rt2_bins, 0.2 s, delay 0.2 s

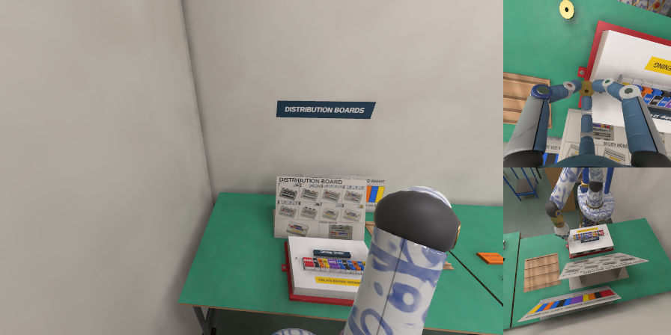R 411 -302 105, 1 0 -100, 30 95 0, 19, tips 0 -18 145, 15 9 145, -15 8 145. Base. Camera 30 158 720, 86 6 -51, 7 -100 0

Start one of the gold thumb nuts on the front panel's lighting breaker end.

0 132 135 133 128 128 179 247 128 128 128 128 128 128 128 128 128 128 128 128
